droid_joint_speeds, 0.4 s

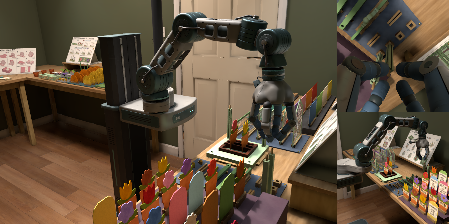R joints 55 -51 36 69 9 70 -14, 641 -203 212, 8 -6 -99, 100 2 8, 22, tips 0 -21 157, 20 0 157, 0 20 157, -21 0 157. Torso joints 593. Base. Camera 868 -980 552, -58 75 -32, 80 60 -4

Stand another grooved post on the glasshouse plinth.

[-0.04, 0.13, 0.07, -0.11, -0.01, 0.03, -0.08, 0.86, 0.000, 0.000, 0.000, 0.000, 0.000, 0.000, 0.000, 0.000, 0.000, 0.000, 0.000, 0.000, 0.000, 0.000, 0.000, 0.000]
